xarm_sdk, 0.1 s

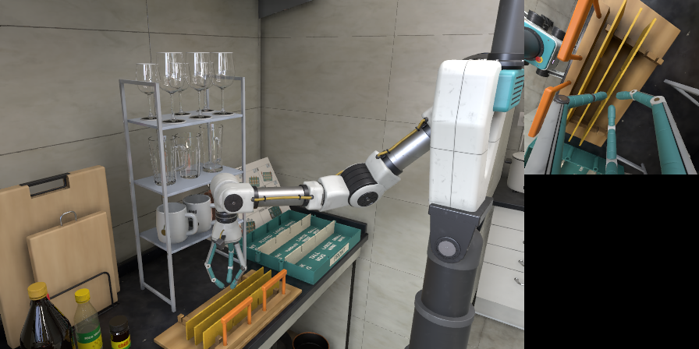R 547 133 100, 1 0 -100, 100 4 1, 22, tips 0 -17 199, 14 9 199, -16 9 199. Base. Camera -143 823 746, 60 -74 -31, -77 -63 1
arm.set_servo_cartesian([546.5, 133.3, 100.3, 179.7, -0.1, 92.5])
arm.set_gripper_position(107)
arm.move_thumb(0.0, -17.3, 199.3)
arm.move_index(14.5, 8.7, 199.5)
arm.move_middle(-15.5, 9.1, 199.3)
base.move(0.0, 0.0, 0.0)

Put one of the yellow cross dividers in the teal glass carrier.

arm.set_servo_cartesian([546.0, 132.8, 97.3, 180.0, -0.1, 92.8])
arm.move_thumb(0.0, -16.6, 199.7)
arm.move_index(14.3, 8.7, 199.2)
arm.move_middle(-15.4, 9.0, 199.4)
base.move(0.0, 0.1, 0.0)
